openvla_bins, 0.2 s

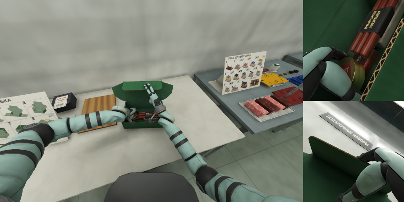R -29 -54 593, -53 -54 66, -7 -74 -66, 81, tips 13 -11 103, 18 87 105, 3 90 105. L -123 115 701, 1 65 76, -34 71 -61, 81, tips 13 9 103, 18 -89 104, 4 -90 105. Base. Head 0 43. Camera 1410, 0 -67 -74

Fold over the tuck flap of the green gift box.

156 120 107 114 123 120 255 128 129 128 128 128 128 128 127 128 128 128 128 128 128 128 255 128 128 128 128 128 128 127 129 129 128 128 128 128 128
